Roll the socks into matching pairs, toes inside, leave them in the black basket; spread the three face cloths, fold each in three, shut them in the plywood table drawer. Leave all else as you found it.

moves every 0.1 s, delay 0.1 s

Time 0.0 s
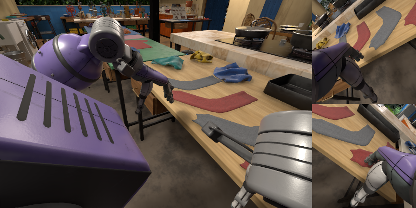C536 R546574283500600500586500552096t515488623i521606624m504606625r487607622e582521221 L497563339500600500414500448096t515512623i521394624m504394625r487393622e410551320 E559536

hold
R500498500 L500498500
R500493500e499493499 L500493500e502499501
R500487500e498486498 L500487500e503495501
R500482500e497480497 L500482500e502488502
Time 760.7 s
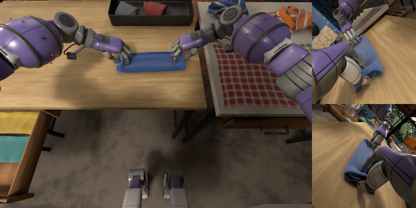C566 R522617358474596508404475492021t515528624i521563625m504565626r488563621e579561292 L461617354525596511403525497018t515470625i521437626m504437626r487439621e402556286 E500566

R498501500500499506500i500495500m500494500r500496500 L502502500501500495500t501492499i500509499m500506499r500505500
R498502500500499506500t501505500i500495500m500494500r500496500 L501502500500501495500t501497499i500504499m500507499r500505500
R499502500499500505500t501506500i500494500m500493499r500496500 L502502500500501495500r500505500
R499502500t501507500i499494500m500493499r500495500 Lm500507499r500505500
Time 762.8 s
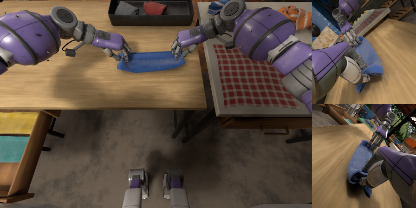C566 R520611356478597509403479492005t513534625i520553626m503555626r487548622e582559291 L463611353521597510402522496008t515468625i521444626m503446626r487452622e399551286 E500566

R499486494500501492500e510485501 L502485493500499508500t501486496
R499486492500500492500 L502486492499499508500i500509497m501506497
R499486492501500493500 L502487493499499507500
R499489492500501494500 L502490493500500506500
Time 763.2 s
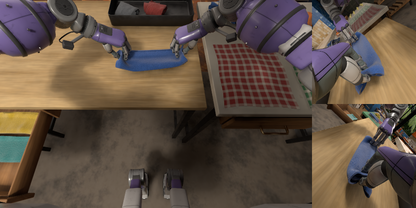C566 R520606354489599509401490492005t513534625i520553626m503555626r487548622e585554292 L463606350511599510401511494008t515468625i521444626m504446626r487452622e397546286 E500566

R500491494500501495500 L502491494500500505500
R500495496 L501494496
R500499499500500499500
R500500500
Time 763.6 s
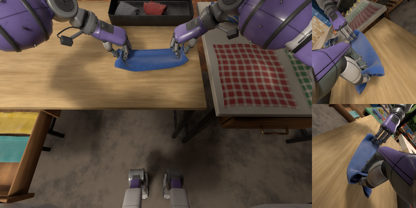C566 R520603351495599510400495493005t513534625i520553626m503554626r487548622e588551291 L464602348505599510400506494008t515468625i522444626m504446626r487452622e395542286 E500566

hold
R500500499 L500500499500500501500
R500499494500500498500 L501499494500500503500
R501498487500501496500 L502498489499500504500
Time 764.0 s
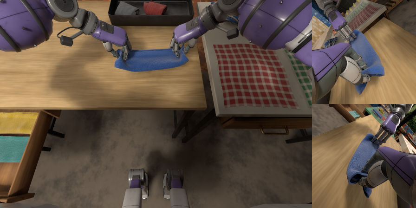C566 R520603351495599510400496493005t513534625i520553626m503554626r487548622e588551291 L464602347504599510400505494008t515468625i522444626m504446626r487452622e395542286 E500566

R501497483500501495500 L503497485499500505500
R501497481499501495500 L503497483499500506500
R501497478499502494500 L503498480499501506500t501484496i499509497e495490498
R501497476500502493500 L504498478499501507500t501486496e496489499
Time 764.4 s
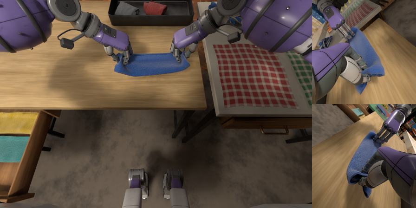C566 R521601343503600509400503495004t513534625i520553625m503554626r487548622e591549289 L465601340496600509400497494008t515468625i522444626m504446626r487452622e394540285 E500566

R501498475500502493500 L504498477499500508500t501484495i499510496m500507497e498492500
R501499473499502492500 L505499476499500508500t501482494i499512496e498493500
R501500472499502493500e508492495 L504500474499501507500t501480493i499513495m501508496e498494499
R502500472499501494500 L503500474499501506500t501482494i498511496m501507497e497494498
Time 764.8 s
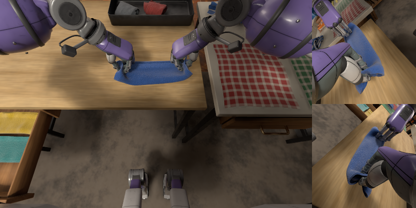C566 R521600331514599509401514498004t513534625i520553625m503554626r487548622e596547286 L467600330485599508401486495007t515467625i522445626m503446626r487452622e392535285 E500566

R502501471499501495500 L503501474499500505500t501480493i498513495m501508496
R502503470499502495500 L504503473498500505500t502478492m501509496
R501502472499502495500 L504502474499501505500t502476491i499515494
R501503472499501495500 L503503474499501505500t502475491i499516494m501510496
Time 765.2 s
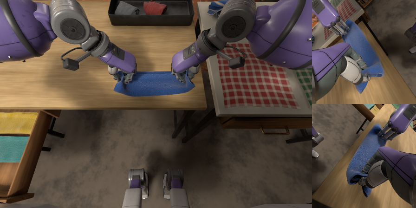C566 R522601319521597508402521500004t513534625i520553625m503554626r487548622e600545283 L468601318478597507403478496006t515466625i521445626m504446626r487452622e391534284 E500566

R501504474499501495500 L502504475499501505500
R501505476499501495500 L502504476499501504500
R501505477499501496500 L502504478499501504500
R501505479499501496500 L502505480499500504500m500511495
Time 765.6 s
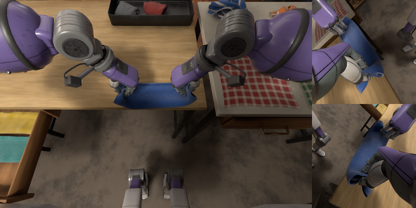C566 R522602307528596507404528501004t513534625i520552625m503554626r487548622e601546281 L469602307472596506404472498005t516466625i523445627m504446627r487453622e391534283 E500566

R502504482499501496500e501499499 L502505483499500504500
R501504485499501497500e500499500 L501504486
R501503492 L500503492t502475490
L499502497500500501500i497516493m502510495
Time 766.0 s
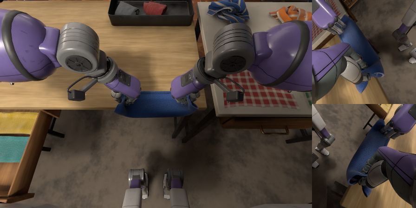C566 R523604300532595506405532503004t513534625i520552625m503554626r487548622e602546281 L470604301468595506405468498005t516466625i523445626m503447627r487453621e392536284 E500566

hold
L500500501
hold
L499500501
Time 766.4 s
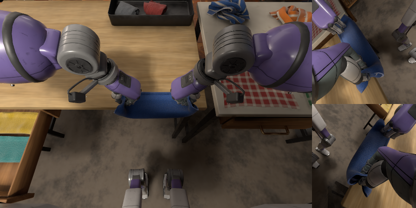C566 R523604300532595505405532503004t513534625i520552625m503554626r487547622e602546281 L470604300468594506405468498005t516465625i521445626m504447627r487453621e392536284 E500566

hold
B500501500
B499503500
B498506500
B498508500
B498510500
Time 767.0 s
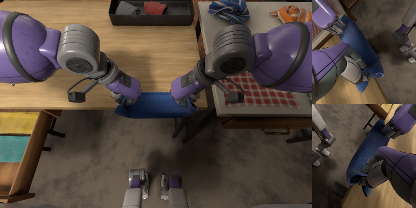C566 R523604300532595505405532502004t513534625i520552625m503554626r487548622e601546280 L470604300467594506405467498005t516465625i521445626m504447627r487453621e392536284 E500566

B497512500
B497514500
R500500500 B496516500
B496518500
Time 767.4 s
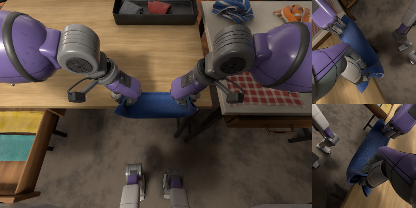C566 R523604300532595505405532502004t513534625i520552625m503554626r487548622e601546281 L470604300467594506405467498005t516465625i521445626m504447627r487453621e392536284 E500566

B495520501
B495521501
B494523500
B494526500
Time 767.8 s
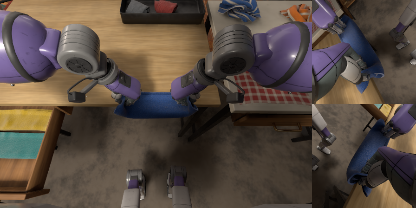C566 R523604300532595505405532503004t513534625i520552625m503554626r487547622e600546280 L470604300467594506405468498005t516465625i521445626m504447627r487453621e390536284 E500566

B493527500
B493528500
B492531500
B492532501
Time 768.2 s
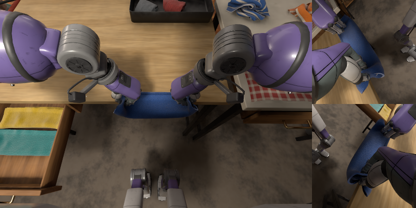C566 R523604300532595505405532503004t513534625i520552625m503554626r487547622e602546281 L470604300467594506405468498005t516465625i521445626m504447627r487453621e392536284 E500566

B492533501
B492535500
B492535500
B491536500
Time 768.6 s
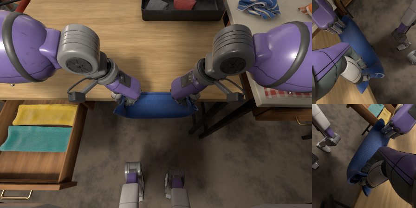C566 R523604300532595505405532503004t513534625i520552625m503554626r487547622e602546281 L470604300467594506405468498005t515465625i521445626m504447627r487453621e392536284 E500566

B491537501
B491538501
B490539500
B490539500
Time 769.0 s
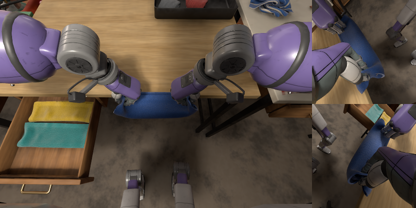C566 R523604300532595505405532503004t513534625i520552625m503554626r487547622e601546281 L470604300467594506405467498005t515465625i521445626m504447627r487453621e392536284 E500566

B490539500
B490540501
B490540501
B491541500
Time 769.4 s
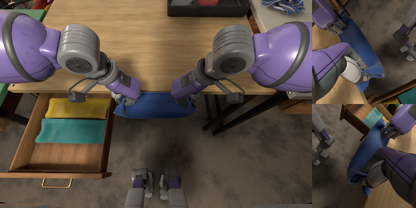C566 R523604300532595505405532502004t513534625i520552625m503554626r487547622e601546281 L470604300467594506405468498005t515465625i521445626m504447627r487453621e392536284 E500566

B491541500
B490540500
B490539501
B490540501
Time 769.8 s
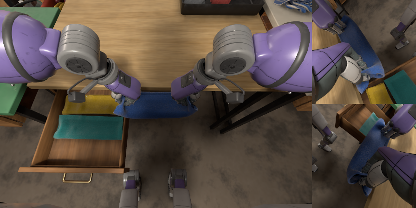C566 R523604300532595505405532503004t513534625i520552625m503554626r487547622e602546280 L470604300468594506405468498005t515465625i521445626m504447627r487453621e392536284 E500566

B490539500
B491538500
B491537500
B491537501
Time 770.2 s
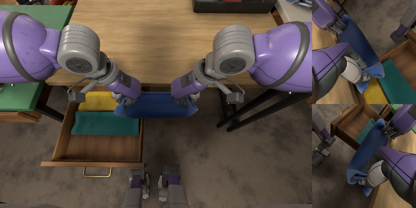C566 R523604300532595505405532503004t513534625i520552625m503554626r487547622e602546281 L470604300468594506405468498005t515465625i521445626m504447627r487453621e392536284 E500566

B492535501
B492534500
B492533500
B492532500
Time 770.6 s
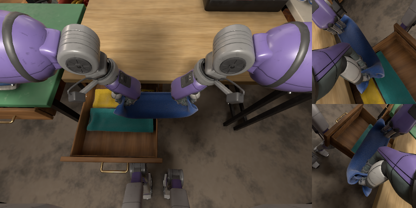C566 R523604300532595505405532503004t513534625i520552625m503554626r487547622e602546281 L470604300468594506405468498005t515465625i521445626m504447627r487453621e392536284 E500566

B492531500
B493528500
B493527501
B494525501
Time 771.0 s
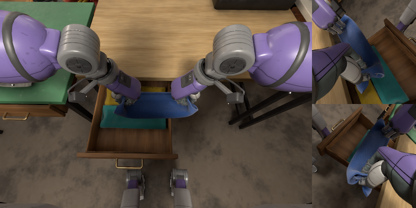C566 R523604300532595505405532503004t513534625i520552625m503554626r487547622e602546281 L470604300468594506405468498005t515465625i521445626m504447627r487453621e392536284 E500566

B494524500
B495522500
B495520500
B496518500
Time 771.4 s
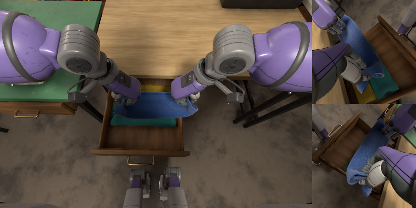C566 R523604300532595505405532503004t513534625i520552625m503554626r487547622e601546280 L470604300468594506405468498005t515465625i521445626m504447627r487453621e391536284 E500566

B496516500
B497514500
B497512500
B497509500
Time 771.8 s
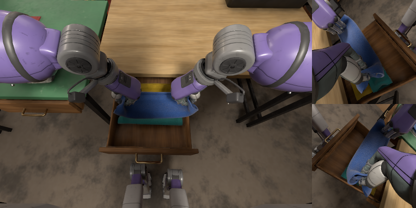C566 R523604300532595505405532503004t513534625i520552625m503554626r487547622e602546281 L470604300468594506405468498005t515465625i521445626m504447627r487453621e392536284 E500566

B498507500
B499506500
hold
hold
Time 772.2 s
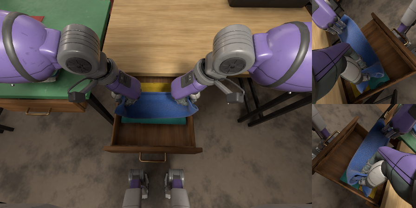C566 R523604300532595505405532503004t513534625i520552625m503554626r487547622e602546281 L470604300468594506405468498005t515465625i521445626m504447627r487453621e392536284 E500566

hold
hold
hold
R499500500 L500500500
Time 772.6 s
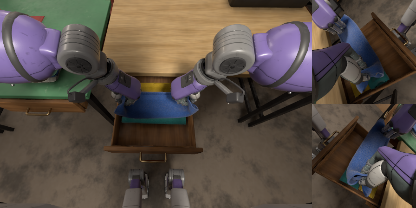C566 R523604300532595505405532503004t513534625i520553625m503554626r487547622e601546281 L470604300467594506405468498005t515465625i521445626m504447627r487453621e392536284 E500566

R500501499 L500501499
R500503498 L499503498
R499504496 L499504497
R499504496500500499500 L499504496
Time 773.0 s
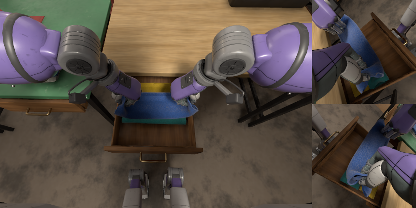C566 R523604299532595505405532503004t513534625i520552625m503554626r487547622e602546281 L470605300467594506405467498005t515465625i521445626m504447627r487453621e392536284 E500566

R499504496 L499504496
R499504497 L499504496500500501500
R500504497500500499500 L499504496
R500504496 L500504497
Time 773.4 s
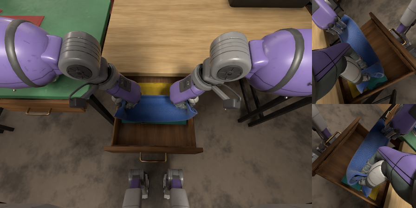C566 R522606297533594505406533503004t513534625i520552625m503554626r487547622e601548281 L470607298467594506406467498004t515465625i521445626m504447627r487453621e392538284 E500566

R499504496 L499504497499500501500
R499504496 L499504496
R499505496500501499500 L500504496500500501500t502477492i499515495m501509496
R500505496 L500504496t502476491i499516494m501510495
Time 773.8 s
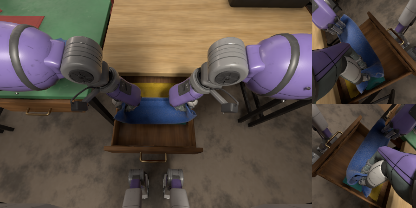C566 R522608296533594505406533502004t513534625i520552625m503554626r487547622e601549280 L469608296466594505406466499004t515465625i521445626m504447627r487453621e392538284 E500566

R500504496500500499500 L499504496t501478492i498515494m501509495
R499504497 L499504497t500484495i497511496m501508496
R499504497499500499500 L499505497500500501500t500481494i497512495
R500504497 L500505497t501484495i499511496
